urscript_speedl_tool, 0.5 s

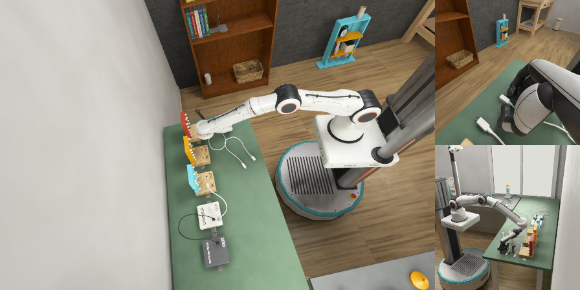R -111 1039 772, -22 87 44, 89 0 45, 12, tips 25 43 154, 25 91 157, 9 62 105, -14 57 94, -30 55 85. Base. Camera 1818, -10 86 50, 99 12 0

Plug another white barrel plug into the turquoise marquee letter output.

speedl(in_tool([0.000, 0.000, 0.000, 0.00, 0.00, 0.00]), a=5)
rq_move(247)
set_thumb([0.000, 0.009, 0.000])
set_index([0.003, -0.016, 0.000])
set_middle([0.000, 0.000, 0.000])
set_ring([0.000, 0.000, 0.000])
set_little([0.000, 0.000, 0.000])
set_base([0.000, 0.000, 0.000])
